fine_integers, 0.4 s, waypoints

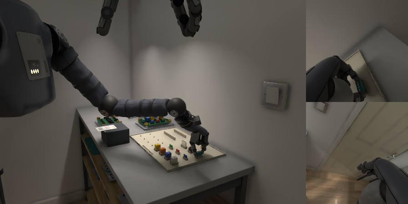R 400 -270 454, 0 0 -100, 100 0 0, 96, tips 15 -12 123, 21 106 124, 4 106 125, -13 107 122, -28 104 102. L 626 205 31, 0 0 -100, -92 -39 0, 9, tips 15 -30 124, 16 -64 125, 6 -44 69, -10 -40 61, -21 -39 55. Base. Camera 390 -574 414, 6 97 -21, 100 -6 0
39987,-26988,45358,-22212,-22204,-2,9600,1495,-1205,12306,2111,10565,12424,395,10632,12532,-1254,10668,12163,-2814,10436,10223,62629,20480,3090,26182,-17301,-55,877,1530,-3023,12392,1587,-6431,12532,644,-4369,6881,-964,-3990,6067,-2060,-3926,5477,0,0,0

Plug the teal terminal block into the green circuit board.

39975,-26976,45360,-22213,-22205,-2,9600,1492,-1200,12307,2112,10562,12425,393,10631,12533,-1256,10666,12164,-2815,10434,10224,62222,20908,5161,26180,-17303,-52,0,1960,-6673,10689,2210,-2749,10635,646,-4373,6483,-961,-4092,5685,-2070,-3956,5212,-3,1,3
